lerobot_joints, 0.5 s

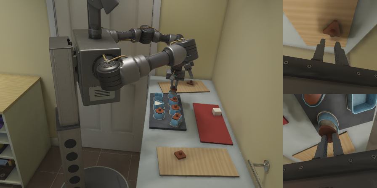R joints 101 -6 -110 79 -56 9 115, 554 91 962, 12 24 -96, -89 45 0, 14. L joints 90 19 -108 42 -51 12 95, 783 264 934, 40 -19 -90, 42 91 0, 24. Torso joints 754. Base. Camera -113 -1131 1647, 30 82 -48, 95 -32 5
{"right_j1.pos": 101.1, "right_j2.pos": -5.8, "right_j3.pos": -110.4, "right_j4.pos": 78.8, "right_j5.pos": -56.2, "right_j6.pos": 8.7, "right_j7.pos": 114.7, "right_grip.pos": 13, "left_j1.pos": 90.2, "left_j2.pos": 19.3, "left_j3.pos": -108.3, "left_j4.pos": 42.3, "left_j5.pos": -50.8, "left_j6.pos": 12.2, "left_j7.pos": 95.3, "left_grip.pos": 22, "t1.pos": 754.3, "forward.pos": 0.0, "left.pos": 0.0, "turn_left.pos": 0.0}

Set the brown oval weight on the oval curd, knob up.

{"right_j1.pos": 101.0, "right_j2.pos": -5.9, "right_j3.pos": -110.2, "right_j4.pos": 78.7, "right_j5.pos": -56.0, "right_j6.pos": 8.6, "right_j7.pos": 114.5, "right_grip.pos": 11, "left_j1.pos": 90.0, "left_j2.pos": 19.3, "left_j3.pos": -108.1, "left_j4.pos": 42.2, "left_j5.pos": -50.7, "left_j6.pos": 11.8, "left_j7.pos": 95.6, "left_grip.pos": 22, "t1.pos": 754.2, "forward.pos": 0.0, "left.pos": 0.0, "turn_left.pos": 0.0}
